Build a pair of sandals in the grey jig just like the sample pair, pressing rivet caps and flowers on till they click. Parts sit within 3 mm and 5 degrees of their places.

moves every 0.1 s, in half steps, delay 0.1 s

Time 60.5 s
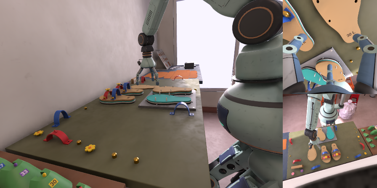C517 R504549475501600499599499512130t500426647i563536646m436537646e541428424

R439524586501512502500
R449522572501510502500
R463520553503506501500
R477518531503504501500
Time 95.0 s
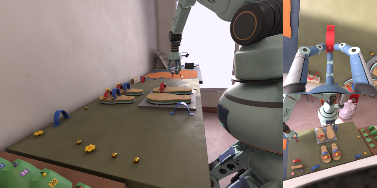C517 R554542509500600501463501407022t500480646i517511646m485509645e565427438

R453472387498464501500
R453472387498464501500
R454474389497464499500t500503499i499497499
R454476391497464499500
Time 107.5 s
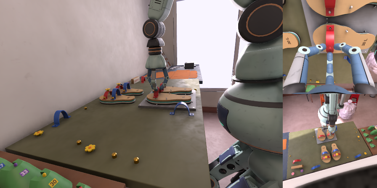C517 R515543412499600500566501425022t500480646i518510646m485508645e550405390

R500508500
hold
R500502500
hold
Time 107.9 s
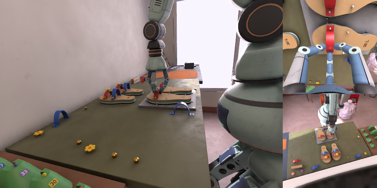C517 R515545412499600500566501425022t500480646i518510646m485508645e550405391

hold
R500498500t500501500i499499500
R500496500t500501500i499500500
R500492500t500498500i502501500m498501500
R500488500t500497500i503501500m497502500
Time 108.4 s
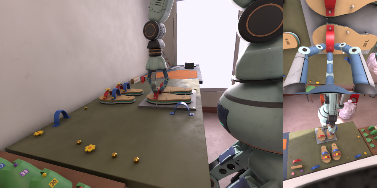C517 R515544412499600500566501425023t500480646i518511646m485508645e550405391

R500480500
R500478500t500498500i501500500m497502501
R500486500i501501500m497502501
Rt500499500m497502501
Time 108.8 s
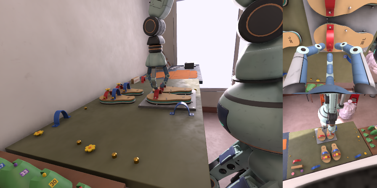C517 R515540412499600500566501425029t500476646i520512646m482511645e553403389

Rt500499500
Rm498501501
R499500498t500504501i497498501m502499501
R492500490500498500500t500507498i492495497m508495497
R483500481t500503500i497498500m503498500
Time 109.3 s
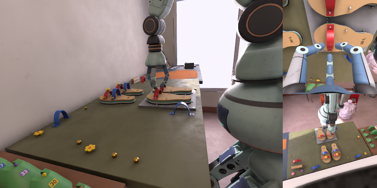C517 R514540412499600500566501425029t500478647i520512647m480511647e553403388

R466504461500496500500t500509496i489494495m511494495
R449508443500494500500t500498501i502501501m498501501
R436510429500494500500t500498501
R428514419500494500500i505503503
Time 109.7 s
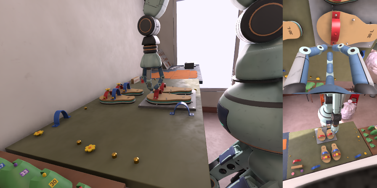C517 R506541402499600501569501428016t500482645i514508644m487508644e547405385

R427516417498494501500m497502502
R425516416498492501500
R427518417498492501500
R427520417498492501500
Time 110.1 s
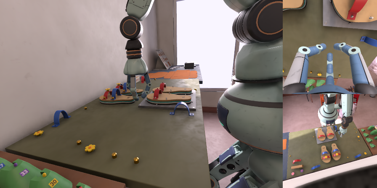C517 R489544384500600501573501432025t500480646i518510647m482510647e536411378

R425520418498492501500
R425520418498494501500
R427520417498494501500
R427520417498492501500
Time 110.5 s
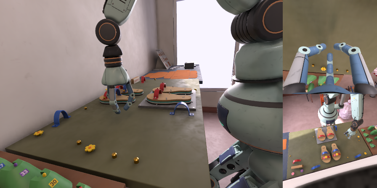C517 R473549365501600500576500436025t500480646i518510647m482511647e525420370

R427520417500492500500
R429518421501492502500
R434516425499494503500
R444514437498494501500
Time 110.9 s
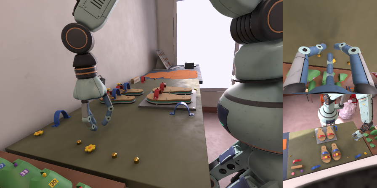C517 R457553347501600501580500440025t500480646i518510647m482511647e516432361

R462512456
R477508476
R490504489
R497502497
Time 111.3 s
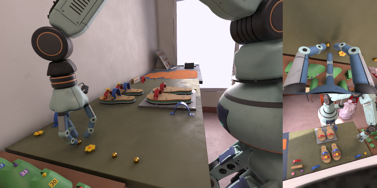C517 R449555339501600500581500442025t500480646i518510647m482511647e513437357

hold
hold
hold
R498504501500498500500
R496508501499498503500
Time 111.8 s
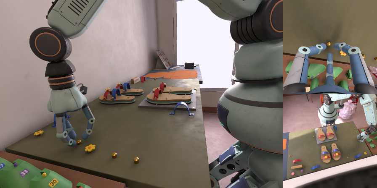C517 R449555339500600500582500442025t500480646i518510647m482511647e512438357

R496510501
R498508501500500500500
R500508500
R500508500
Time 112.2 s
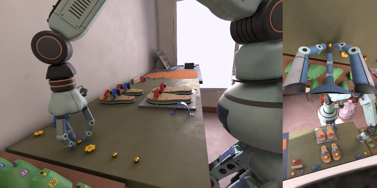C517 R449557339500600500582500443025t500480646i518510647m482511647e512439357

R500510500
R500510500
R500510500
R500508500
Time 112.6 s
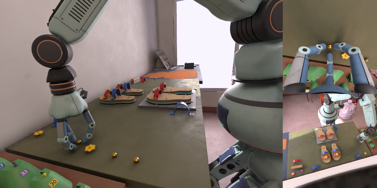C517 R449559339500600500582500443025t500480646i518510647m482511647e511440357

R500500500
hold
hold
hold
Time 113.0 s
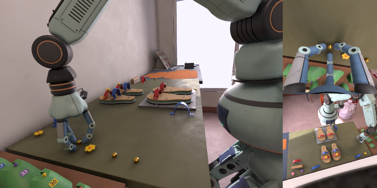C517 R449559339500600500582500443025t500480646i518510647m482510647e511440357

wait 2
Rt500504500i495497500m505497500
R501500502
Rt500505500m505497500
Rt500502499i497498498m503498498
Rt500503499i496498498m504498498
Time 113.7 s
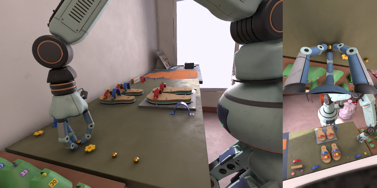C517 R449559339500600500582500443015t500484646i513508647m487508647e511440357

Ri496498498m504498498
hold
Ri499498500
Ri499497500
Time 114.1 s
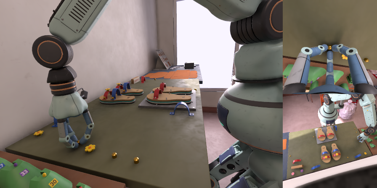C517 R449559339500600500582500443010t500485646i511508646m490506645e511440357

hold
Rt500502499
R500494500
R501486502
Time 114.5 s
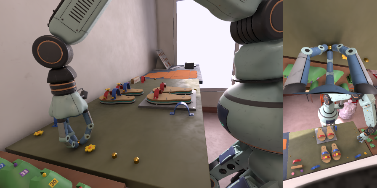C517 R449559339500600500582500443010t500485646i512507647m491506645e511440357

R509480508
R519480519500502500500
R536482538500504500500
R555484557500506500500
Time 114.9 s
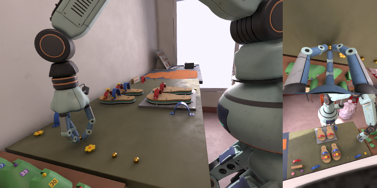C517 R452555342500600500581500442010t500485646i512507647m491506645e515433360

R569484572500508500500
R578486579500510500500
R580488580501510497500
R581488582501508497500
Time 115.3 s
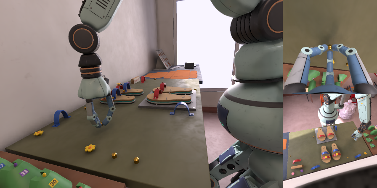C517 R465552356499600500578501437010t500485646i512507647m491506645e521424367

R581488582502508499500
R581488582500510500500
R581488582499510498500
R581490582501508497500
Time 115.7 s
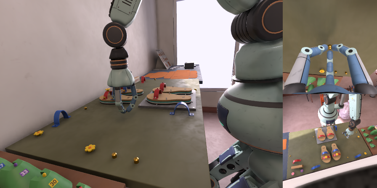C517 R485549376499600499573500431010t500485646i512507647m491506645e534413378

R581492582501508497500
R578492581502510499500
R572494575502508499500i498496498
R562494563501506497500
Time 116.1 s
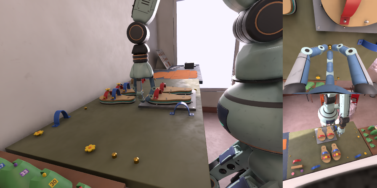C517 R503547394499600500568500427010t500485646i512507647m491506645e543408385

R543496545501506497500
R525496525
R513498513
hold
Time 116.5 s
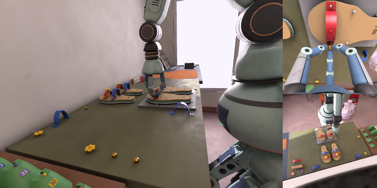C517 R511546402500600500566500425010t500485646i512506646m491506645e547406388

hold
hold
R497506499
R497510497
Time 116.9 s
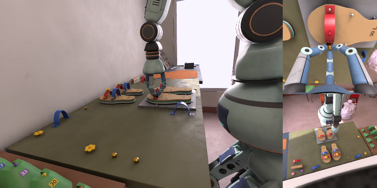C517 R512546403500600500566500425010t500485646i512506646m491506645e547406388

R497510499
R500508500
R502508499
R500506500
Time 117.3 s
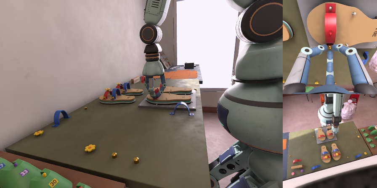C517 R511549402500600500566500425010t500485646i512506646m491506645e544408388

R500504500
hold
hold
R500500500i499498499
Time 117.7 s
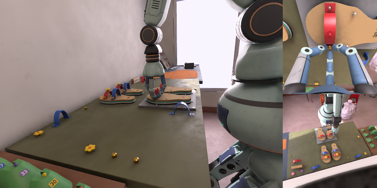C517 R511549402500600500566500425010t500485646i512506646m491506645e544408388

R500498500t500501500i500499500
R500496500t500499500i501501500m499501500
R500492500t500497500i503502500m497502500
R502488499t500496500m496502500
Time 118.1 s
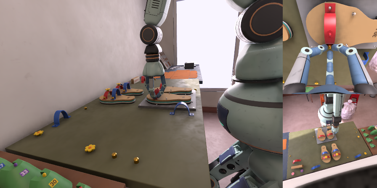C517 R511549402500600500566500425012t500484646i513507646m491506645e545407388

R504486501t500498500i503502500m496502501
R509490501t500499500m496502501
R511494501t500499500i502501500m496502501
R508496499m497502501
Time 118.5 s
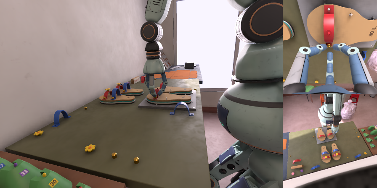C517 R512546402500600500566500425018t500481646i516509646m487508645e547406387

Rm498501501
hold
hold
Rt500504500i496498500m504498500
hold
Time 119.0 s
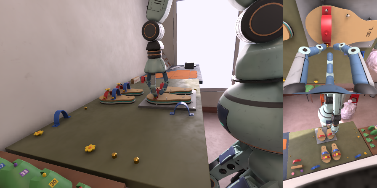C517 R513546402500600500566500425022t500481646i517509646m484510646e548405387

Rm504497500
Rt500504500i496498500m504497500
Ri496498500m504497500
Rt500504500i496498500m504498500
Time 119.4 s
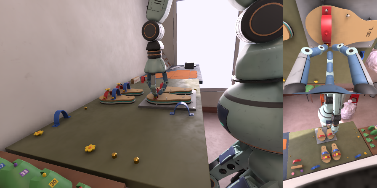C517 R513546402500600500566500425010t500486646i511507646m489506647e548405387

Rt500504500i496498500m505498500
Rt500504500i496498500m505498500
Rt500504500i496497500m505497500
Rt500504501i496497500
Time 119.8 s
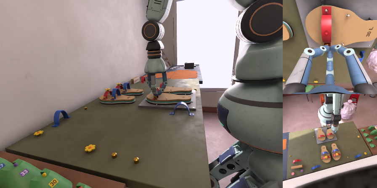C517 R513546402500600500566500425002t500490646i508505647m493504647e548405387

R498504501t500504500i496498499
R498512501t500501499i497499498m504498498
R499516503t500505497i493496496m508496496
R499520503t500505498i491495496m509494495
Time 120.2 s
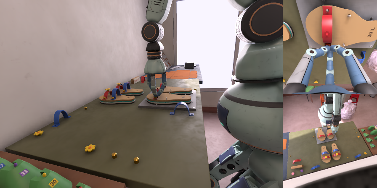C517 R513547403500600500566500425000t500493645i507504647m494504648e547406388

R498520501t500507497i487492493m513492492
R500518500t500507497i486491492m514490491
Rm514491491
Rt500505498i487491492
Ri487492492m513491491
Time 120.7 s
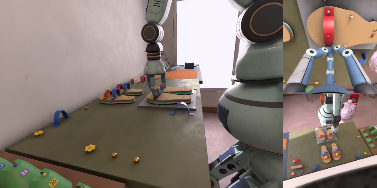C517 R512547403499600501566501425000t500496644i506505648m495505648e546407388

R505508496t500502499i490493493m510493493
R506496494t500491501i501500497m498500497
R499488492498500501500t500480501i514508499m485508499
R485486493t500480501i518511500m481511500
R461488490501498504500t500484501
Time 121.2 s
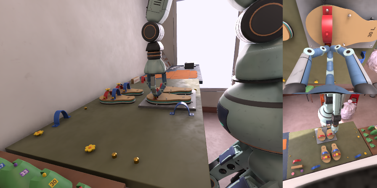C517 R512546402499600500566501425014t500483645i512508646m488508646e548405387

R435490484503496508500i509505501
R415490480501496510500m497502500
R399492475501494510500i501500500m499500500
R389496472502494512500
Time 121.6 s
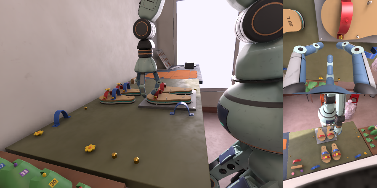C517 R500544399495600501567504426040t500472646i524515647m476515647e545407385

R387498473501494515500t500501501m500499500
R389500472501494515500
R389500472503494514500
R389502472503494514500
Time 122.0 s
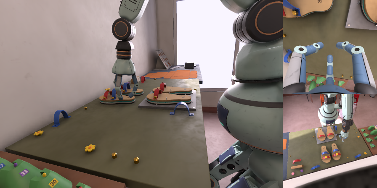C517 R472543392485599502570512430040t500472647i524514647m476514647e533414382

R390502474503494514500
R388502475503494514500
R387504473503494514500
R387504473503494514500
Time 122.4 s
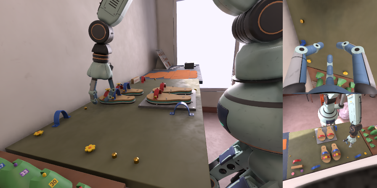C517 R447543387476597504572520434040t500472647i524514647m476514647e522424379

R390504474505494515500
R397504476505494513500
R406502477502496512500
R427502485501496510500
